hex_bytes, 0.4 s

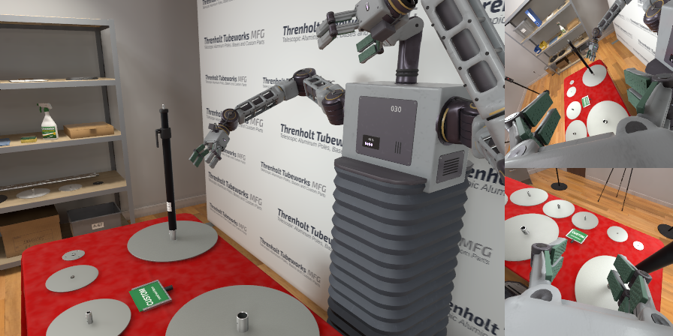R -200 371 1406, -45 61 -65, -76 13 64, 81. L 196 -32 869, -52 51 68, 85 24 47, 112. Camera 736, 0 27 96, 100 1 0

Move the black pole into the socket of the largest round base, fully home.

58DAA497B4E7905992471800800800800800800000
